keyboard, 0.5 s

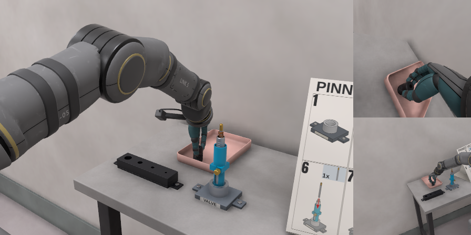R 50 446 853, 0 100 0, 29 0 96, 19, tips 13 22 105, 21 53 105, 5 55 106. Base. Camera 1284, 0 39 92, 100 1 0

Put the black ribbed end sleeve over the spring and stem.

> d2 r50 s7 k1 q2 x15
